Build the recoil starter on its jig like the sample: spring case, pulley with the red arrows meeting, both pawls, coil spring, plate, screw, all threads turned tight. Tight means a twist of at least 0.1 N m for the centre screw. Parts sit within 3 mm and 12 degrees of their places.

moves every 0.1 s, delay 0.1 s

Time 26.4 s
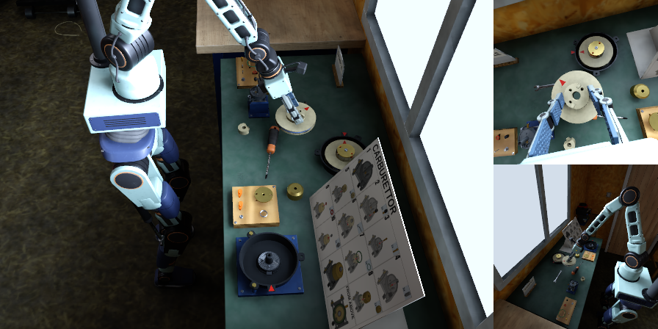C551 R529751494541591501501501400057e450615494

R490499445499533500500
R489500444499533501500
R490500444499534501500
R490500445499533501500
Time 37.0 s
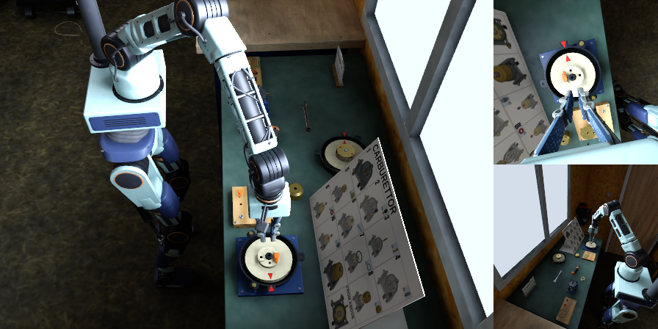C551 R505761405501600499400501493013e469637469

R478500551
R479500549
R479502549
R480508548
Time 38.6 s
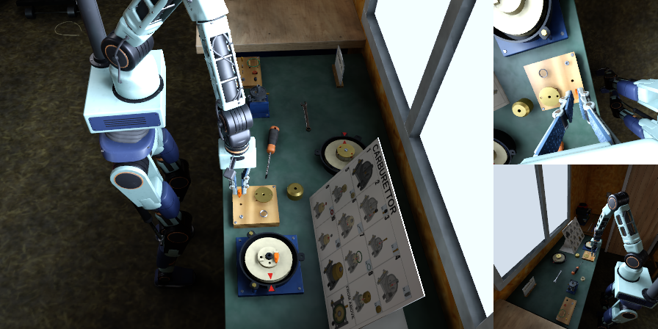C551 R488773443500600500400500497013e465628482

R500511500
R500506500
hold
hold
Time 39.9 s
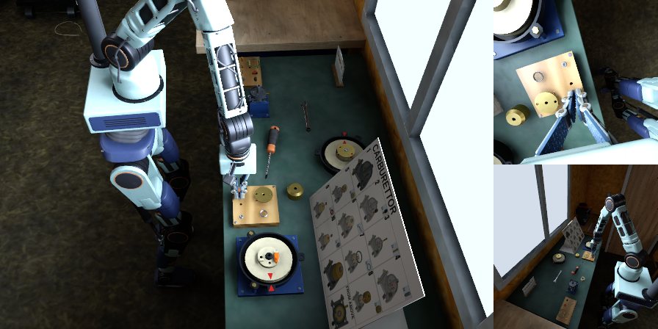C551 R488777443500600500400500499002e467630480

R501497500500499500500
R501485499500497500500
R501474496499493500500
R503471491500482500500
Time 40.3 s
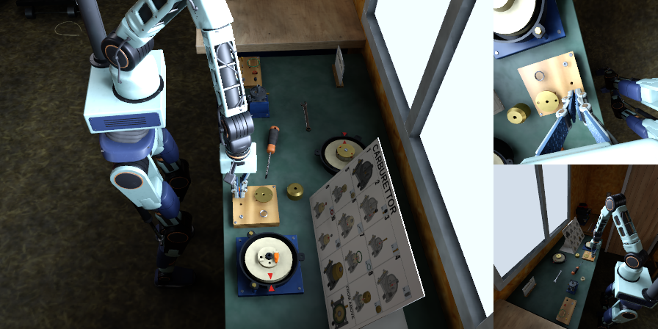C551 R488772442500600500400500495002e464626483

R505476485500471500500
R506485481500466500500
R506492481500464500500
R506497482500464500500
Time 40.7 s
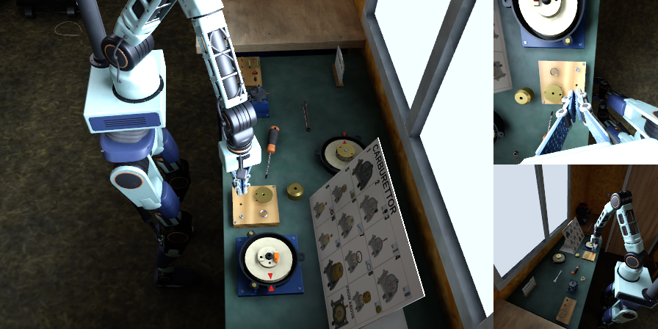C551 R491763435500600500415500448002e459624480

R506499482500465500500
R506500482499465500500
R506500482499465499500
R506500481499464499500
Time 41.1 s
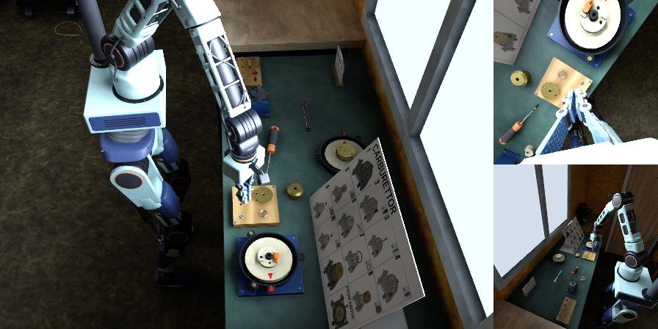C551 R493763428500600500447500415002e457626472

R506500481500465500500
R506500482500465500500
R506500482499464500500
R505500482499464500500
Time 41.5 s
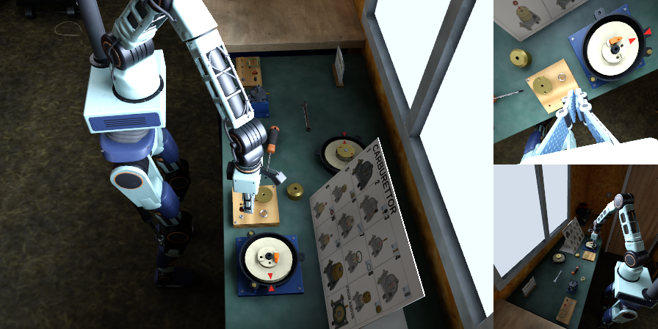C551 R495763420500600500498500400002e454630465

R506499482500465500500
R506500482500465499500
R506500482499464499500
R506500482499465500500
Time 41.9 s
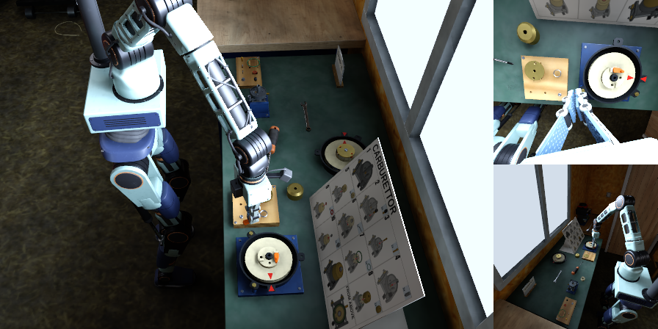C551 R498763411501600500555500417002e452633457

R506500482499465500500
R506500482499465500500
R505500482499464500500
R505500482500465500500
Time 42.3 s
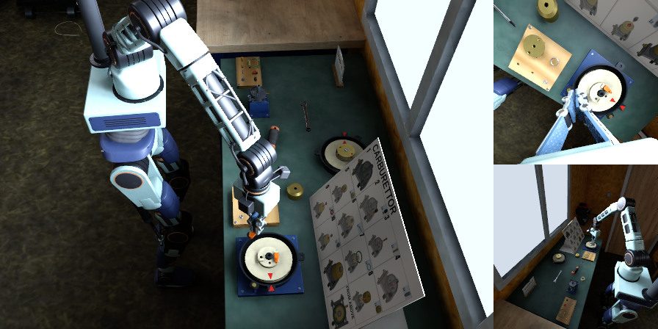C551 R501763403500600500590500456002e449638450

R506500482500466500500
R505500484499469500500
R504500487499474500500
R502500492499485499500
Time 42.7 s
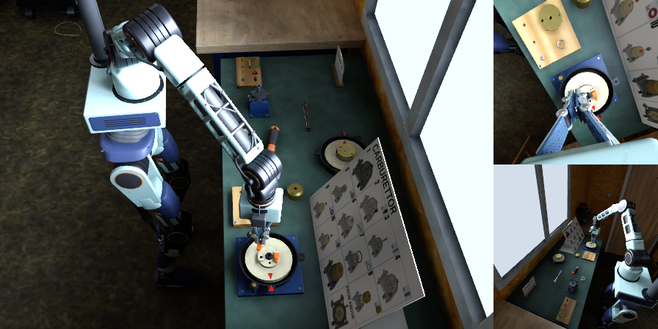C551 R503763396500600500600500501002e447644444

R501500498500495499500
hold
hold
R499506500500501501500
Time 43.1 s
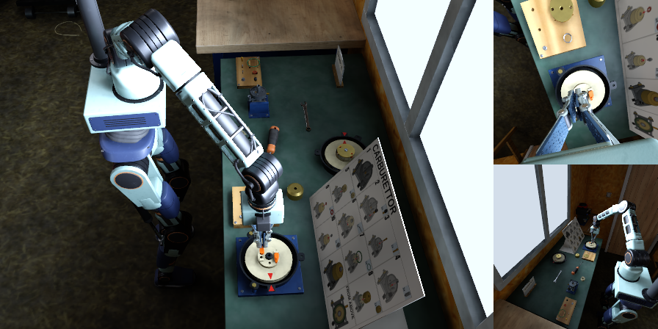C551 R503763396501600500600499505002e446644444

R499511500500502501500
R500512500
R500510500
R500508500
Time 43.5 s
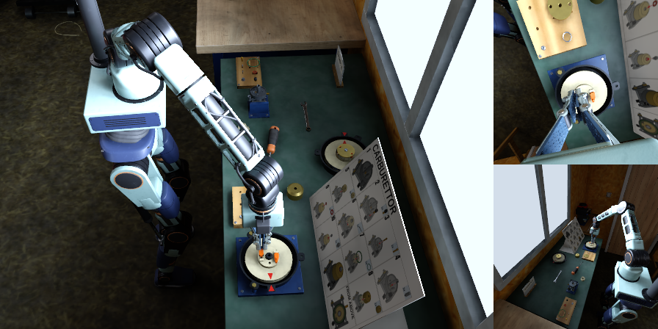C551 R503767396500600500600500504002e448646443

R500506500
R500504501
hold
hold
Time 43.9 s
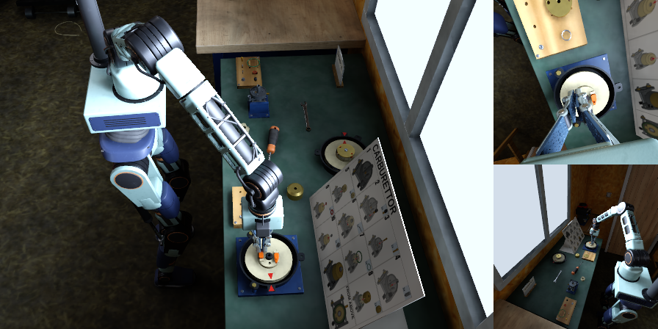C551 R503769396500600500600500504002e448647442

R500500500
R500500500501500500510
R500500500501500500507
hold
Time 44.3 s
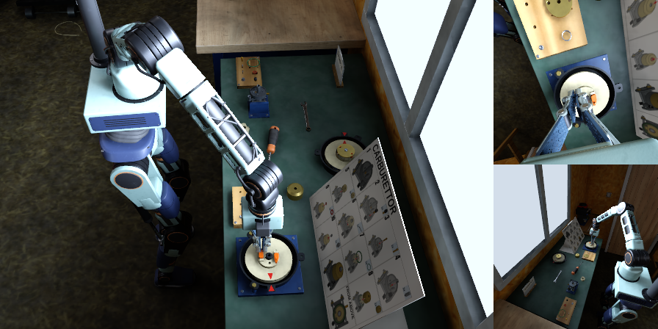C551 R503769396500600500600500504013e448647442

hold
R500498500500501500500
R500488501499504500500
R500478503498510500500
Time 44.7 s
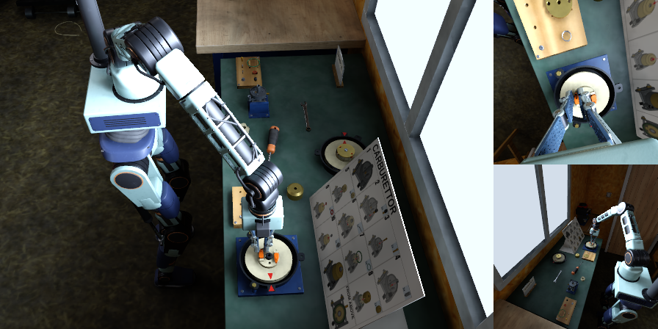C551 R503768396500600500600500502013e448646443

R501480508498520499500
R501489512497529497504
R501496513496533497500
R501498514497534497504
